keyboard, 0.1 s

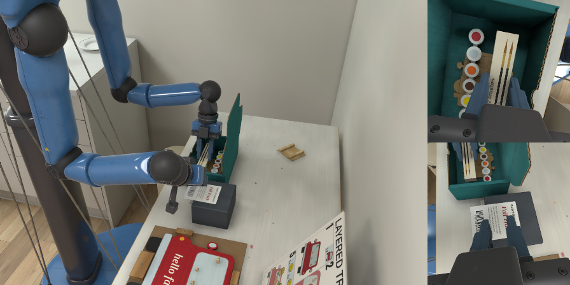R -43 706 796, 30 73 61, 95 -18 -25, 24. L -31 797 1028, -8 95 -30, -97 0 24, 29. Base. Camera 853, 0 59 81, 100 0 0

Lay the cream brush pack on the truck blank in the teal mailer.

L> f6 x6
